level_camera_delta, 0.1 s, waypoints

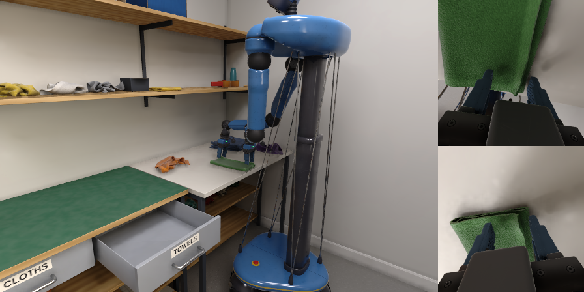R 22 545 1806, -15 99 -7, 58 15 80, 56. L 206 543 1674, 1 100 0, 58 0 81, 56. Base. Camera 1383, 0 25 97, 100 -1 0

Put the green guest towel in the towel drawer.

R501514500498499499500 L501512502 B500500500
